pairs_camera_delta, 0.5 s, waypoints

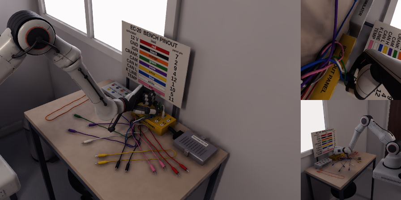R 45 38 1181, 94 24 26, -8 -57 82, 0, tips 23 54 154, 26 78 158, 9 65 88, -15 62 79, -32 60 72. Base. Camera 778, 6 -82 -57

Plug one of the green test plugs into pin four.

position x=+2 y=+3 z=+4 thumb thumb_x=+3 thumb_y=+12 thumb_z=-6 index index_x=+2 index_y=-14 index_z=-8 middle middle_x=+0 middle_y=+0 middle_z=+0 ring ring_x=+0 ring_y=+0 ring_z=+0 little little_x=+1 little_y=+1 little_z=+0
